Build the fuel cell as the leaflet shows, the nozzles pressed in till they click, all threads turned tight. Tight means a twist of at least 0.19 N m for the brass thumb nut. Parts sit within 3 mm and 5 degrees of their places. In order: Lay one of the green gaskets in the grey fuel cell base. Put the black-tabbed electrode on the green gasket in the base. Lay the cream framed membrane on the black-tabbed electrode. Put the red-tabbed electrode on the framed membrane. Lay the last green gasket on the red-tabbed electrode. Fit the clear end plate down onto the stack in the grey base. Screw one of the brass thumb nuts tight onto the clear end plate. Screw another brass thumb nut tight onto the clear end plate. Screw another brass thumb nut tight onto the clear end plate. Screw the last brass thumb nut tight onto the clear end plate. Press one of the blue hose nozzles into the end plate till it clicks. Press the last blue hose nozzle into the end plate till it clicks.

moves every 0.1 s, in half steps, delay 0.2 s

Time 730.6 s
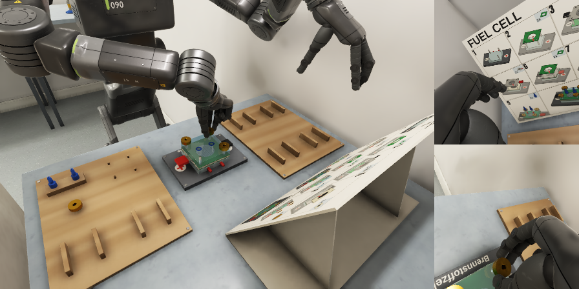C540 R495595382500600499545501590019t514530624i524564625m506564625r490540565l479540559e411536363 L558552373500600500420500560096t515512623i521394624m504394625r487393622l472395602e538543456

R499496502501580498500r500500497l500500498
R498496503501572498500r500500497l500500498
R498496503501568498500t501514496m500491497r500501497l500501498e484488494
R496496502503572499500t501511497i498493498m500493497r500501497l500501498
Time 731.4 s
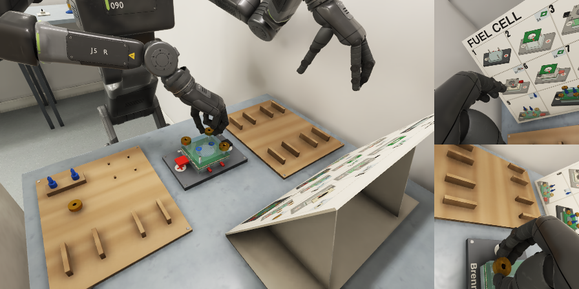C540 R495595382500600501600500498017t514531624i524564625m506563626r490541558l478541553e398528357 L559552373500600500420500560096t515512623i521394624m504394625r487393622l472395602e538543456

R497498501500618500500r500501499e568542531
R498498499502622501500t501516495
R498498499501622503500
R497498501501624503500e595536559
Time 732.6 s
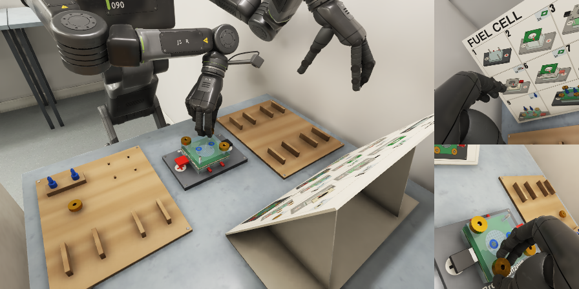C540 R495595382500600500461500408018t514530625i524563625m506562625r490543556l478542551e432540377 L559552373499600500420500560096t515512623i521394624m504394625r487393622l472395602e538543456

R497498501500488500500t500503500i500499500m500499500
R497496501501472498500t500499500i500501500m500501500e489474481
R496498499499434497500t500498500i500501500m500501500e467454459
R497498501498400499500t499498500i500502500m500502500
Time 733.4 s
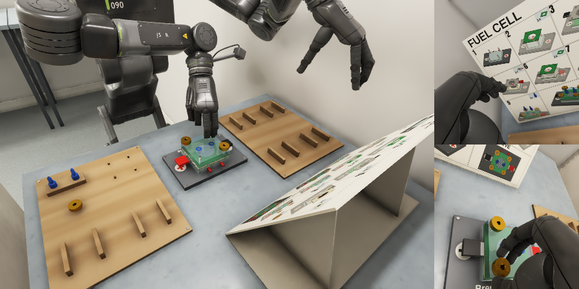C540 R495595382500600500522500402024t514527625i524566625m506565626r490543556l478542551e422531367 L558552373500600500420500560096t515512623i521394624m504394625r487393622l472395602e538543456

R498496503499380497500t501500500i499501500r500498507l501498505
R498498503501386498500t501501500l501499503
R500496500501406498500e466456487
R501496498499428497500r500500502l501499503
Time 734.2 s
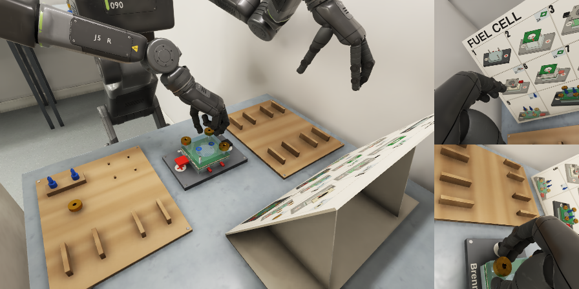C540 R495595382500600500600500504027t515526625i523568625m506568626r490540564l479539558e402517357 L558552373500600500420500560096t515512623i521394624m504394625r487393622l472395602e538543456

R499498502498444499500e490568501
R497498501500444500500e494580506
R497498501500438500500e510584514
R497498501500420500500e534582525
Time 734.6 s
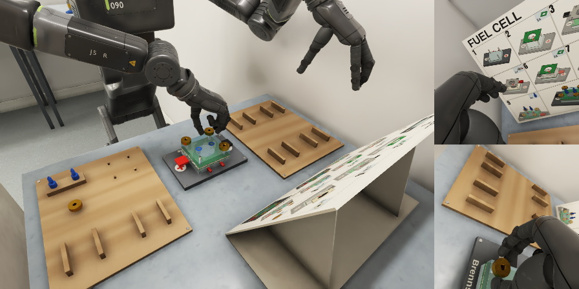C540 R495595382500600499591500540027t515526625i523568625m506568626r490540566l478539559e402521357 L558552373500600500420500560096t515512623i521394624m504394625r487393622l472395602e538543456

R496500502500402500500
R499498502498388499500
R501498503498382499500
R499498504498380499500
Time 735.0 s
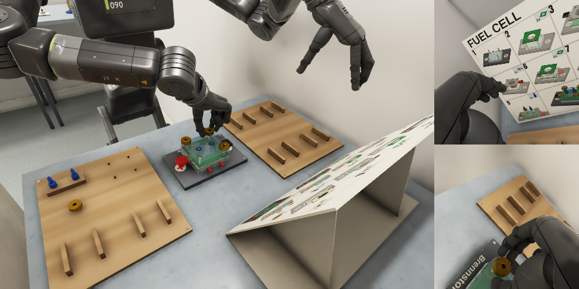C540 R495595382500600500558500581027t515526625i523568625m506568626r490540566l478539559e407536362 L558552373500600500420500560096t515512623i521394624m504394625r487393622l472395602e538543456

R498498503498386499500
R497496501497424501500
R496496499
R495498497497492501500
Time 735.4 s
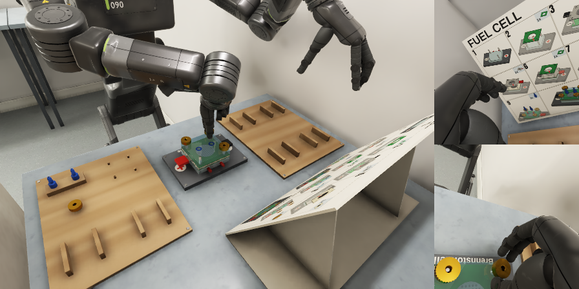C540 R495595382501600501482499598027t515526625i523568625m506568626r490540566l478539559e429535373 L559552373500600500420500560096t515512623i521394624m504394625r487393622l472395602e538543456

hold
hold
hold
hold
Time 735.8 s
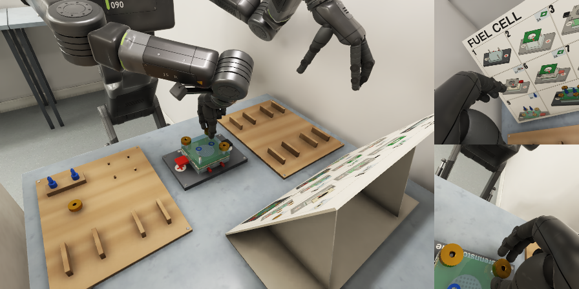C540 R495595382501600501468499595028t515526625i523568625m506568626r490540566l478539559e433535376 L558552373500600500420500560096t515512623i521394624m504394625r487393622l472395602e538543456

R496496502500502500500t500504500i500497500m500496500e501492498
R496498502500506500500t500507500i500495500m500494500
R496498499498512499500i500495500m500494500
R496498499500522500500t500500499i500495500m500494499
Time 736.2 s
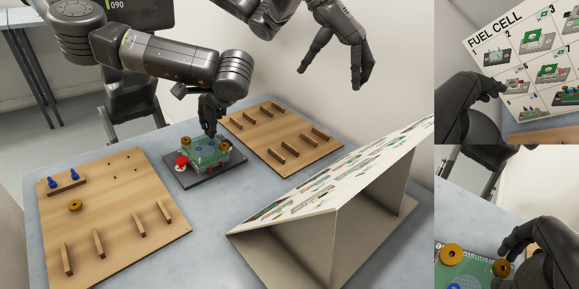C540 R495595382501600501468500595026t515526625i523567625m506567626r490540566l478539559e433534376 L559552373500600500420500560096t515512623i521394624m504394625r487393622l472395602e538543456

R497498501500558500500t500503499i500499500m500498499
R497498501500594500500t501511498i500497499m500495498r500500499e407516442
R494498498500616500500t502518495i499494498m500494497r500500497l501500497
R494498498503618499500t503521494i499491497m499491496e387504446
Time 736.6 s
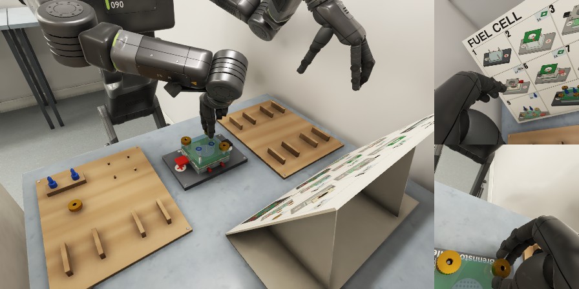C540 R495595382500600500487500599020t514527625i524563626m506562626r490540566l478539559e428535372 L559552373500600500420500560096t515512623i521394624m504394625r487393622l472395602e538543456

R494496501503612499500t504520494m499490496r500500497
R496496502501602498500r500500497l501501498e421470466
R496498502501592498500t505518495l501501498
R496496502501580498500r500500497l500500498
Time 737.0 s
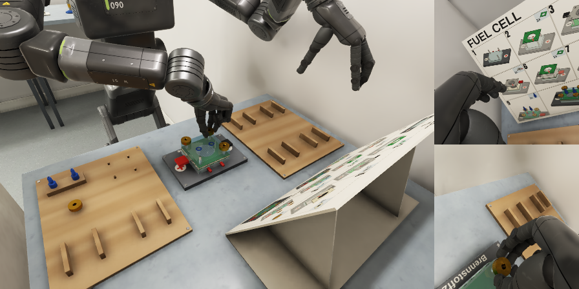C540 R495595382500600500561500579017t513531624i524563626m506563626r490540563l479539557e407536361 L558552373500600500420500560096t515512623i521394624m504394625r487393622l472395602e538543456

R496496502501570498500i498490497l500500498e486452488
R498498503500566500500t504518494r500501497l500500498
R498498503500568500500
R498498503500570500500r500501498l500501498
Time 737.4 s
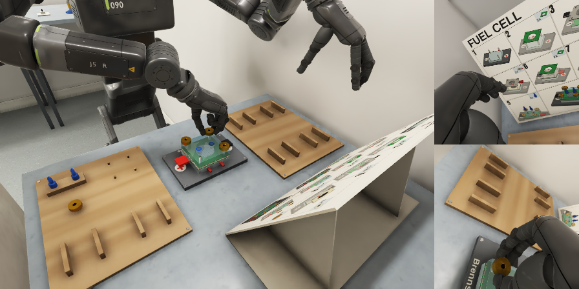C540 R495595382500600500594500534017t514531625i524564626m506563626r490540560l479540554e399528357 L558552373500600500420500560096t515512623i521394624m504394625r487393622l472395602e538543456

R496498502500572500500
R498498503500582500500
R499498502500600500500i498489496r500501499l500501499e541540518
R499498502500616500500
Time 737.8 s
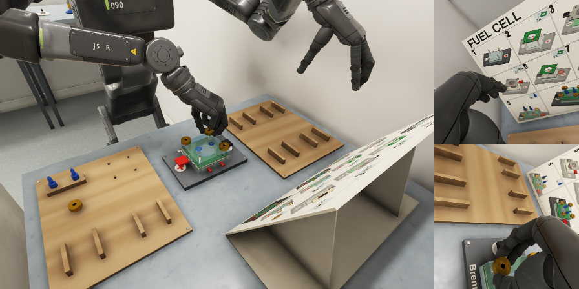C540 R495595382500600500599500487017t515531625i524564626m506563626r490541557l478541552e399527357 L558552373500600500420500560096t515512623i521394624m504394625r487393622l472395602e538543456

R499498502500622500500e582540539
R499498502500622500500r499502499
R500498500499622502500e595536556
R497498501499624502500e593528563
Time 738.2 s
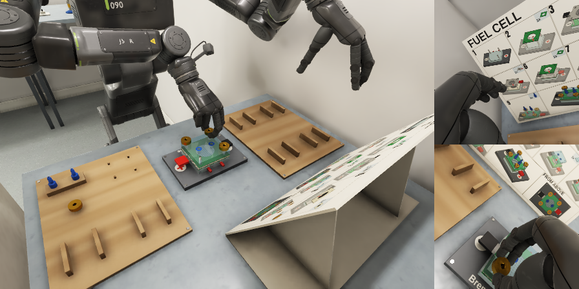C540 R495595382501600501564501424017t516531625i524564625m506562626r490542556l478542551e409535362 L558551373500600500420500560096t515512623i521394624m504394625r487393622l472395602e538543456

R497498501501622503500e592498560
R497498501501602503500e574484548
R497496501498558503500
hold
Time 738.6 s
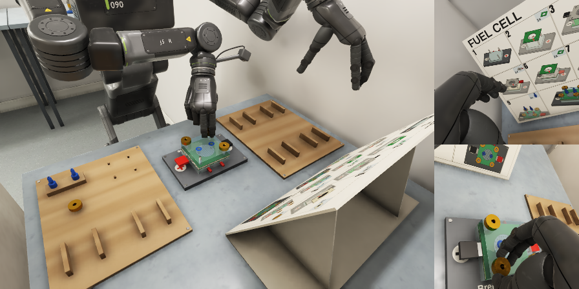C540 R495595382502600501486501401017t516530625i524563625m506562625r490543556l478542551e427540373 L559551373500600500420500560096t515512623i521394624m504394625r487393622l472395602e538543456

hold
hold
R497496501500490500500t501515496i498492498m500494498
R498496499498474499500t500506499i499497499m500498499e490476483
